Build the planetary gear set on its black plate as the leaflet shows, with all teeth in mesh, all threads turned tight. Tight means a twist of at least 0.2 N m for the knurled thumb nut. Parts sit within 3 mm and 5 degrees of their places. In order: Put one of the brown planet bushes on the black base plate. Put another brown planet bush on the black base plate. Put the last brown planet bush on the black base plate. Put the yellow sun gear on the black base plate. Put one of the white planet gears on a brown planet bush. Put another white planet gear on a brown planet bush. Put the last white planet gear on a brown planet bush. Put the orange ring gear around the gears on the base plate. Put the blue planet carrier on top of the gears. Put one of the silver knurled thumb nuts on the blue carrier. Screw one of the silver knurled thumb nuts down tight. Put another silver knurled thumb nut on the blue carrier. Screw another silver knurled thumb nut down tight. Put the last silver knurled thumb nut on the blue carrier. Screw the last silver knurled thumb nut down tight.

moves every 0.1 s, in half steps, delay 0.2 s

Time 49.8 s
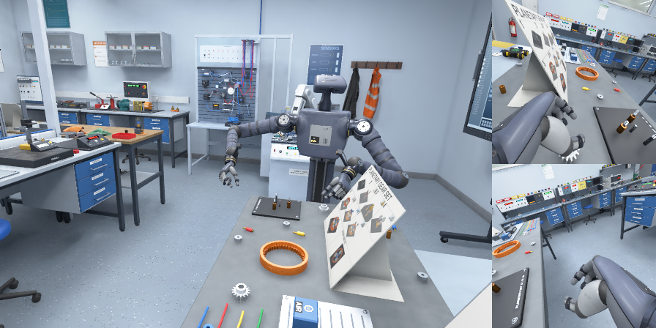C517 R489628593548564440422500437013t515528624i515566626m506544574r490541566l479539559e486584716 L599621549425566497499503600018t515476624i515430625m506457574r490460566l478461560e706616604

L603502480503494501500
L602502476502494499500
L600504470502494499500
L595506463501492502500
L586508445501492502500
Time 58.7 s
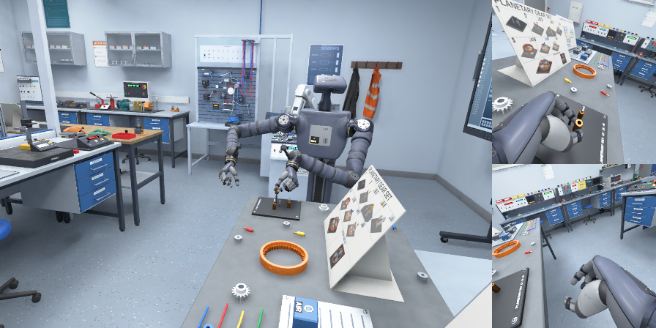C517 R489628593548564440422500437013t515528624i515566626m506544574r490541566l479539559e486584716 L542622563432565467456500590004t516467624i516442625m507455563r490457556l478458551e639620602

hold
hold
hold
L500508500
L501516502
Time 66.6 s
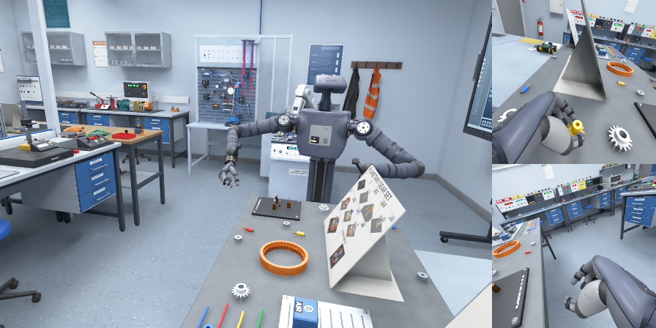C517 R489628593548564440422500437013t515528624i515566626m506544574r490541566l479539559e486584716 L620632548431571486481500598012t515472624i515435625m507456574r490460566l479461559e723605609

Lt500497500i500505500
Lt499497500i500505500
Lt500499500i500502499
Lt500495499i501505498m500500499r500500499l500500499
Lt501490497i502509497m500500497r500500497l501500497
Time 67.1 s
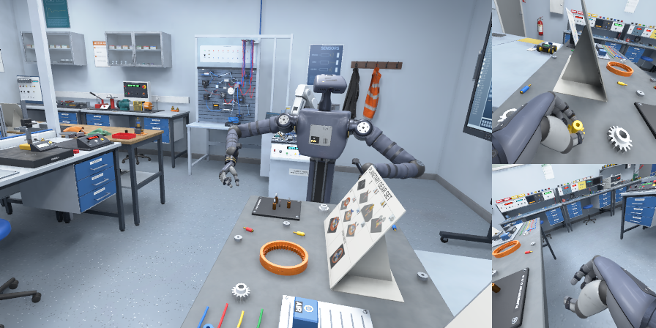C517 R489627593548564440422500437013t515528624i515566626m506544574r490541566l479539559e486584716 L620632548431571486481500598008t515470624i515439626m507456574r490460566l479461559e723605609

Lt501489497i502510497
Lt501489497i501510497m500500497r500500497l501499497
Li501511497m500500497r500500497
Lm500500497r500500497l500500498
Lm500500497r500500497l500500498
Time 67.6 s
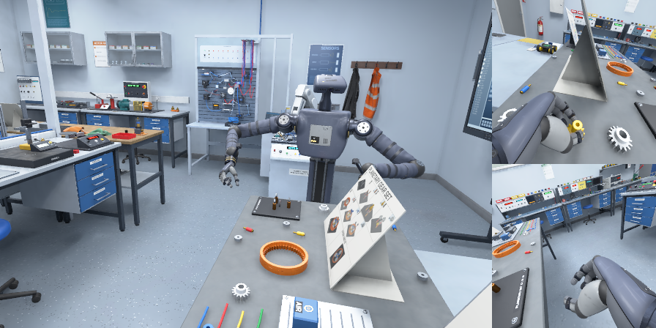C517 R489628593548564440422500437013t515528624i515566626m506544574r490541566l479539559e486584716 L620632548431571486481500598006t515469624i516440625m507456570r490460562l479460555e723605609

hold
L500496500m500500497r500499497l500499498
L496478501
L490456502498502501500m500500497r500499498l500499498
L467442502500508500500
L439440503500514500500
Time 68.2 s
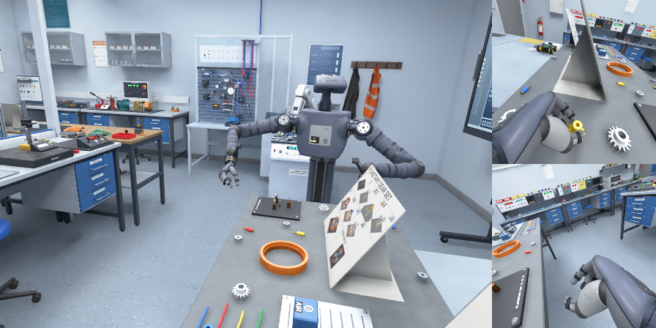C517 R489627593548564440422500437013t515528624i515566626m506544574r490541566l479539559e486584716 L619629548431571486481500598006t515469624i516440625m507456566r490459558l479459552e722604608

L416454503500520500500t502489497m500499498r499499499l500499499
L403468503500524500500e424514449
L398474505500524500500e418510451
L398478505500524500500e414508457
L396480506500524500500e414502461
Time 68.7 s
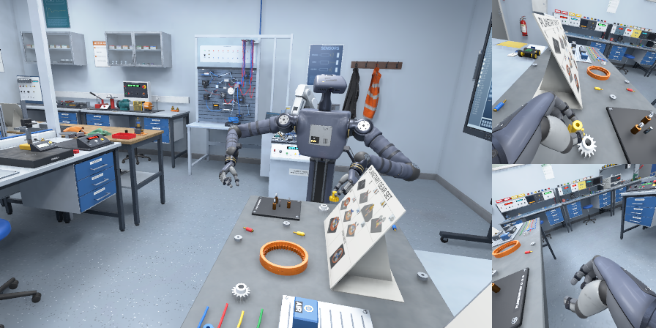C517 R489628593548565440422500437013t515528624i515566626m506544574r490541566l479539559e486584716 L598616549429571498498500600006t515469624i516440625m507455563r490458556l478458551e704607595

L396482506500524500500
L395486504500524500500
L395490504500524500500
L395496504500524500500
L398506505499524503500
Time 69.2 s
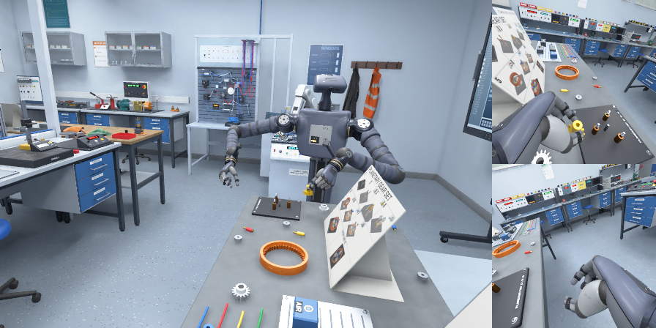C517 R489628593548565440422500437013t515528624i515566626m506544574r490541566l479539559e486584716 L569612551431571515521500598006t515469624i516440625m507455562r490458556l478458551e679606586

L414518504499520503500e431490493
L434528500500514500500
L461534499500508500500
L485534499
L497522499
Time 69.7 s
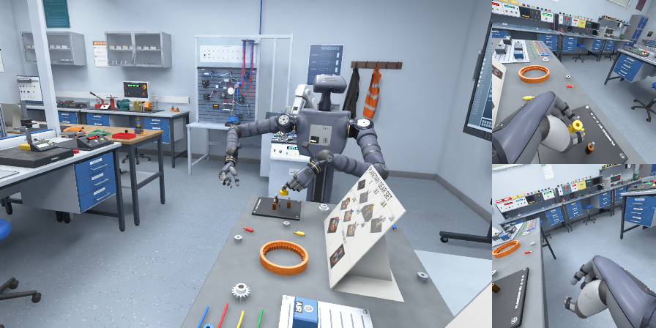C517 R489628593548564440422500437013t515528624i515566626m506544574r490541566l479539559e486584716 L545616553435571528540500592006t515469624i516440625m507455562r490458556l478458551e661604584

hold
L502502499500500500500
hold
hold
hold
L500504500
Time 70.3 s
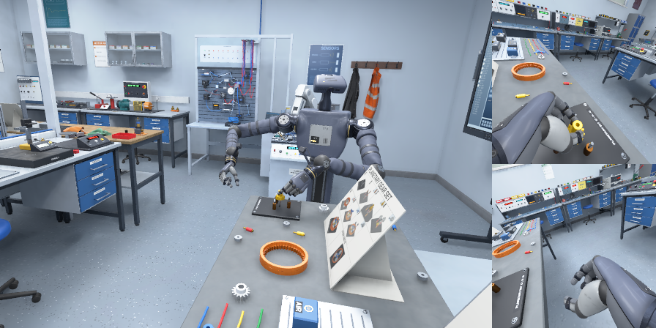C517 R489628593548564440422500437013t515528624i515566626m506544574r490541566l479539559e486584716 L544620553436571528540500592006t515469624i516440625m507455562r490458556l478458551e661606585

L500508500
L502510499
L502510499
L502510499
L500510500
L500510500
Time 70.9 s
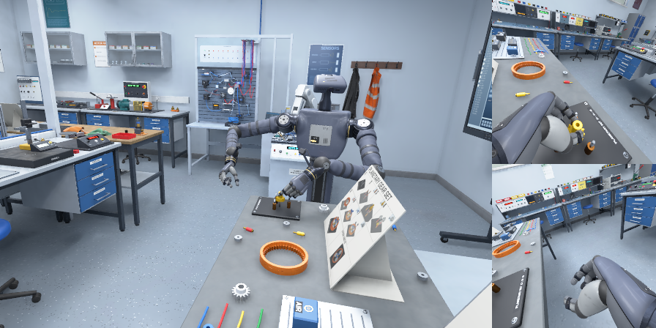C517 R489628593548564440422500437013t515528624i515566626m506544574r490541566l479539559e486584716 L545622552436571528540500592006t515469624i516440625m507455562r490458556l478458551e661607586

L501508502
L501508502
L500510500
L500510500
L500510500
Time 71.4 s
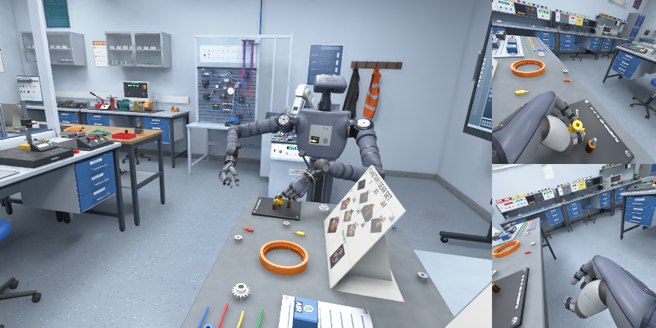C517 R489628593548564440422500437013t515528624i515566626m506544574r490541566l479539559e486584716 L545625553436571528540500592006t515469624i516440625m507455562r490458556l478458551e661608586

L500510500
L500510500
L502510499
L502508499
L502508499t503490497r500499499
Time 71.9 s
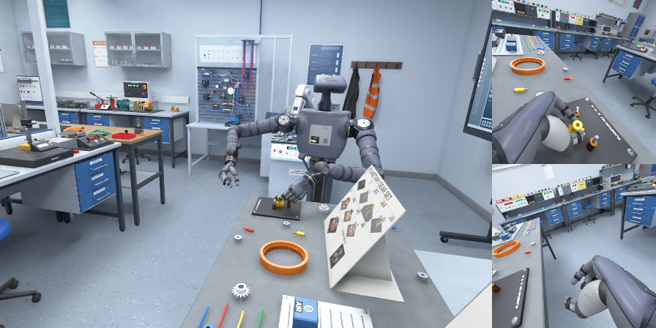C517 R489628593548564440422500437013t515528624i515566626m506544574r490541566l479539559e486584716 L544628553436571528540500592006t515469624i516440625m507455562r490458556l478458551e661609587

L500506500
hold
hold
Lt501492498i501507498
Lt500497499i500503499
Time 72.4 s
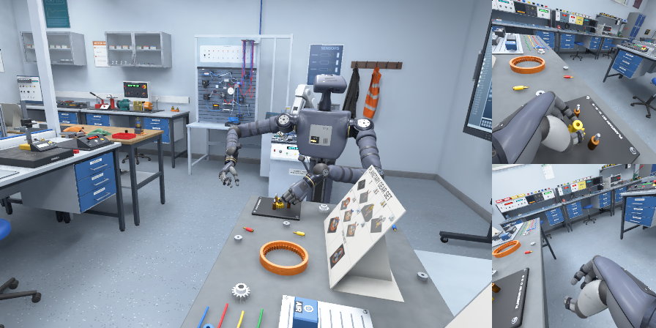C517 R489628593548564440422500437013t515528624i515566626m506544574r490541566l479539559e486584716 L545629552436571528540500592007t516469624i515439625m507455562r490457556l478458550e661610587

Lt500501500i500499500
Lt500502500i500498500
Lt501503500i500497500
Lt501504500i500496500
Lt500503500i500495500m500500502r500501502l500501501
Lt499501500l501503503
Lt499500500m500502507r500500505l500501504
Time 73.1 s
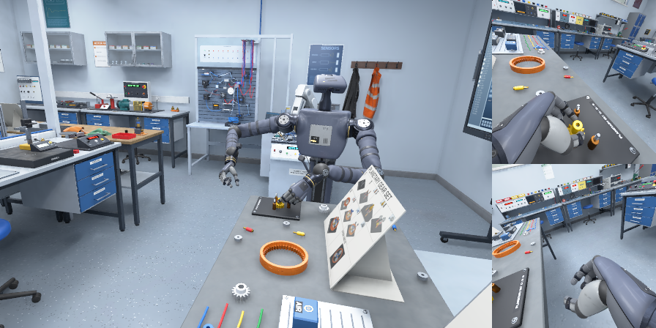C517 R489628593548564440422500437013t515528624i515566626m506544574r490541566l479539559e486584716 L545629553436571528540500592014t517474624i515434626m507455563r490458556l478458551e661610587

Lm499502508r500501504l501502504
Lm499501507r500503504l501501505
Lm500499504r500502503
Lm500500502r500500504
L503498501t499505501i499496500m500500502l500500502
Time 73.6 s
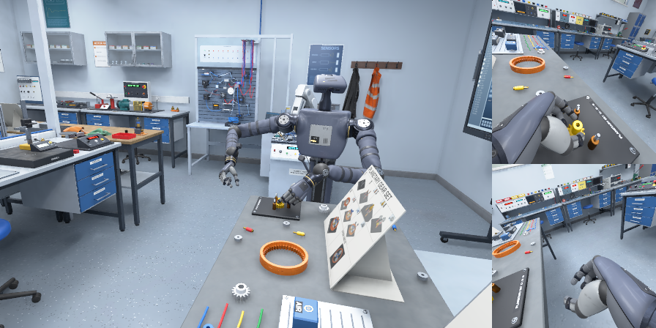C517 R489628593548564440422500437013t515528624i515566626m506544574r490541566l479539559e486584716 L545629552436571528540500592014t516474624i516432626m506457572r490461562l479461557e661610587

L507478502499498503500t499509501i499492500r500500502
L515458501499494503500r500500501
L541450502500486500500t500504500i500496500r500500501
L567454503502476499500e552500498
L584470503500468500500e564510507
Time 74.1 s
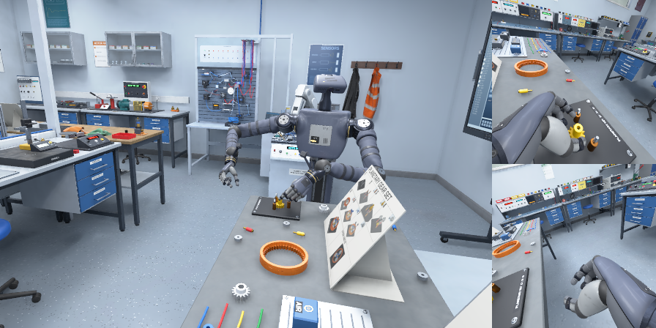C517 R489628593548564440422500437013t515528624i515566626m506544574r490541566l479539559e486584716 L549622553433571524535501594026t515482625i515424626m506457574r490460566l479461559e665609587

L593488504500464500500e568520518
L596498506502464499500e566522523
L594504506502464499500e563520526
L593508504500462500500e561518527
L594508502500462500500e557514528
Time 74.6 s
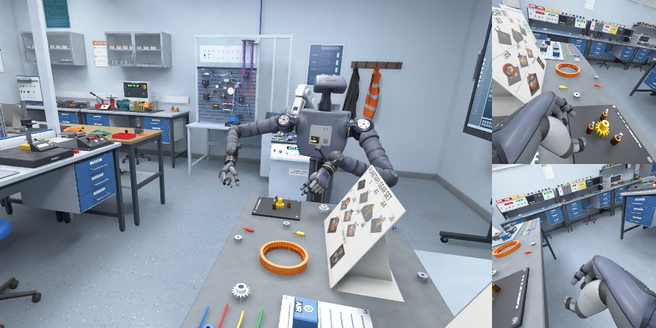C517 R489628593548564440422500437013t515528624i515566626m506544574r490541566l479539559e486584716 L574618553429570501502500600026t515482625i515424626m506457574r490460566l479461559e683614592

L593508504502464499500e553510530
L593506504500464500500e551508528
L592508503500462500500e548506527
L592510501502462499500e546504528
L592512501502462499500e544500529
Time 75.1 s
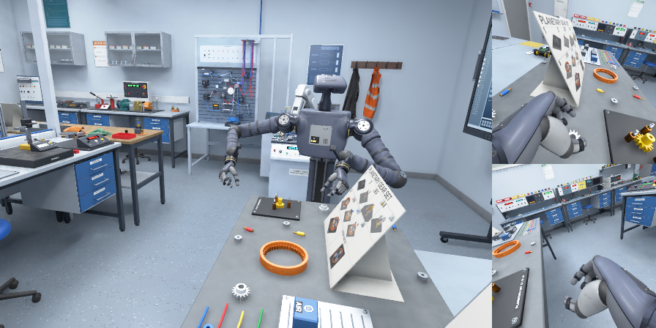C517 R489628593548564440422500437013t515528624i515566626m506544574r490541566l479539559e486584716 L600619553433570476467500594026t515482625i515424626m506457574r490460566l479461559e698617599

L591514499499462498500
L589516498499464498500
L589518498502464499500
L588518496502462499500e537494525
L587520494500462500500e534492524
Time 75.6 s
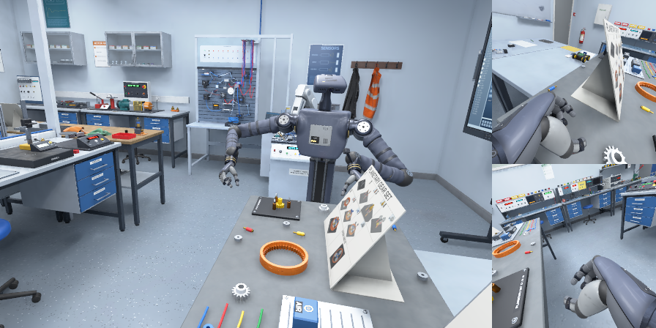C517 R489628593548564440422500437013t515528624i515566626m506544574r490541566l479539559e486584716 L625623552445570455437500577026t515482625i515424626m506457574r490460566l479461559e710616608

L585520495500462500500e532492523
L583520495502462499500e529492521
L575518494502466499500
L562516495499472498500
L545512496499480498500
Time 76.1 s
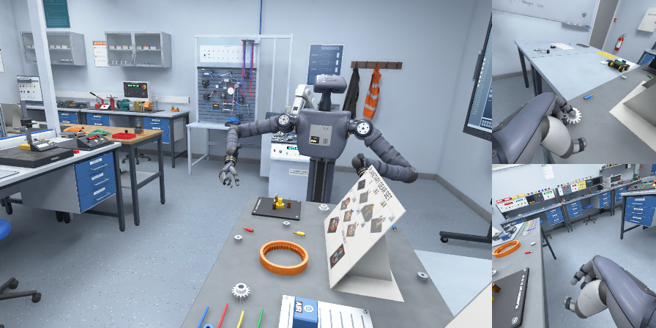C517 R489627593548564440422500437013t515528624i515566626m506544574r490541566l479539559e486584716 L649628550463570439414499551026t515482625i515424626m506457574r490460566l479461559e719614614

L533508497500486500500
L518504498
hold
hold
hold
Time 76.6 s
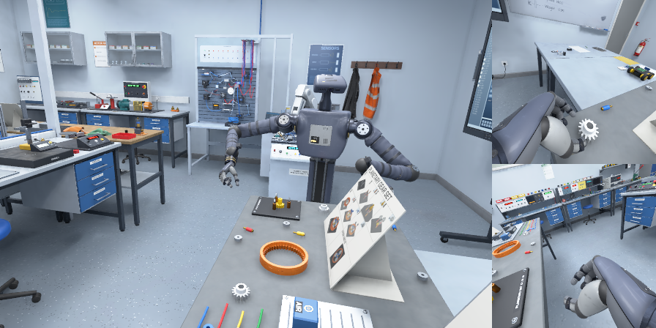C517 R489627593548564440422500437013t515528624i515566626m506544574r490541566l479539559e486584716 L657630549470570435409500541026t515482625i515424626m506457574r490460566l479461559e722613617

L497504492502498499500
L494508483
L489510476
L489514474499500498500
L491514476e487504488
L493514481
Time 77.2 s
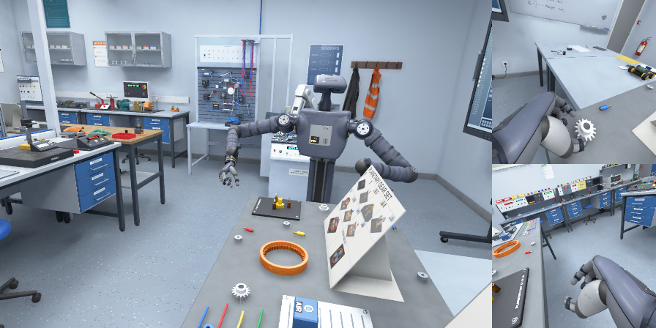C517 R489628593548564440422500437013t515528624i515566626m506544574r490541566l479539559e486584716 L656632545471571435408500540026t515482625i515424626m506457574r490460566l479461559e718616615

L495512485
L495510491
hold
L499502498
hold
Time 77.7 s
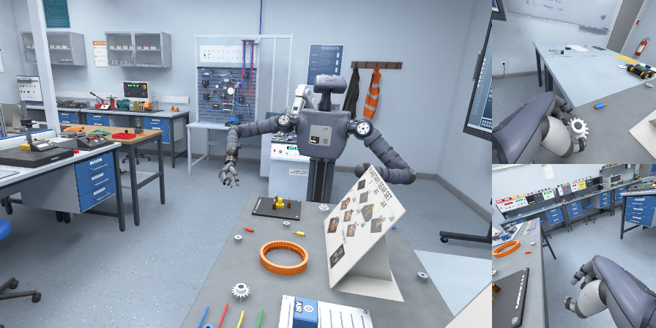C517 R489627593548564440422500437013t515528624i515566626m506544574r490541566l479539559e486584716 L654635541472571435408500540026t515482625i515424626m506457574r490460566l479461559e716617613

hold
Lt500494500i500505500
Lt500493500i500506500
Lt500493500i500506500
Lt500494500i500506500
Lt500499499i500503499
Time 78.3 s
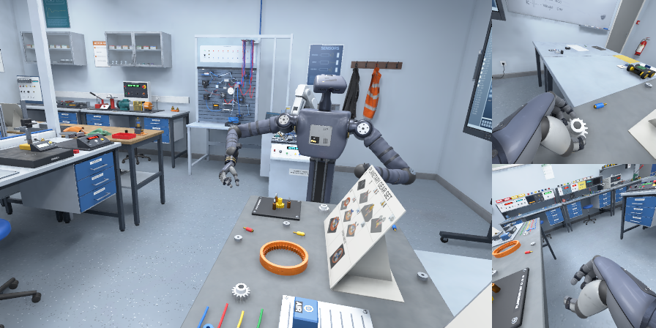C517 R489627593548564440422500437013t515528624i515566626m506544574r490541566l479539559e486584716 L654635541472571435409500540019t515477625i515429626m506457574r490460566l479461559e716617613

Lt500493498i501508498m500500499r500500499
Lt501487496i502514496m500500497r500500497l501500497
Lt501482496i502517496
Lm500500497r500500497
Lt501487497i501513497m500500497r500500497l501500497
Lt500491498i500509498m500500497
